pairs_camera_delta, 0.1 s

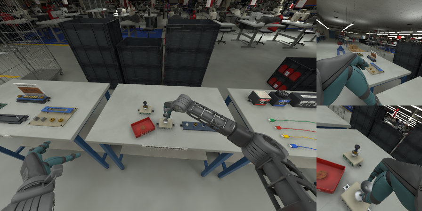R 55 62 743, -13 73 67, -26 -68 68, 20, tips 15 22 124, 15 70 126, 7 43 71, -10 41 63. L -357 165 399, -5 -4 100, 93 37 6, 96, tips 15 12 123, 21 -106 124, 4 -106 125, -13 -107 122. Base. Head -19 45. Camera 689, 0 -71 -71

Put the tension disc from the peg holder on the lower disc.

R: position x=+2 y=+3 z=+3 grip=-15 thumb thumb_x=+0 thumb_y=+4 thumb_z=-1 index index_x=+0 index_y=-4 index_z=+0 middle middle_x=+0 middle_y=+0 middle_z=+1 ring ring_x=+0 ring_y=+0 ring_z=+0 | L: position x=+0 y=+0 z=+0 | base forward=+0 left=+0 turn_left=+0.0 | head pan=+0.1 tilt=+0.1
